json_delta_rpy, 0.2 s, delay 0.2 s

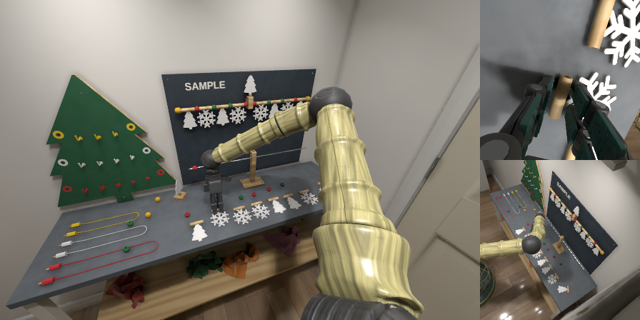R 665 -393 25, -21 9 -97, -88 41 23, 27. Base. Head -41 31. Camera 119 -60 653, 65 -56 -51, -65 -76 0

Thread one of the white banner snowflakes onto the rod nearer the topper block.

{"arm": {"position": {"x": -0.7, "y": -0.6, "z": 3.1}}}
